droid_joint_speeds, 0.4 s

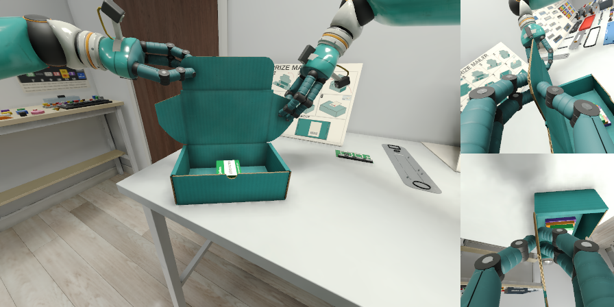R joints 78 42 -48 53 99 -87 -157, 603 -162 156, 0 50 -87, -100 0 0, 0, tips 0 -8 146, 12 8 147, -12 10 147. L joints 60 40 -28 68 126 -65 -10, 586 62 247, 10 -98 -18, -87 0 -49, 2, tips 0 8 146, 12 -15 148, -12 -8 147. Torso joints 485. Base. Head -3 27. Camera 199 -5 251, 89 -5 -45, -5 -100 0

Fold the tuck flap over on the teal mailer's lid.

[0.01, 0.01, 0.00, 0.01, 0.00, 0.00, 0.01, 1.00, 0.000, 0.040, -0.022, 0.000, -0.023, -0.014, 0.000, -0.041, -0.016, -0.30, -0.03, 0.19, 0.34, -0.12, 0.23, -0.93, 1.00, 0.000, -0.034, -0.017, 0.000, 0.029, -0.012, 0.000, 0.018, -0.012, -0.002, 0.000, 0.000, 0.000, 0.00, 0.00]
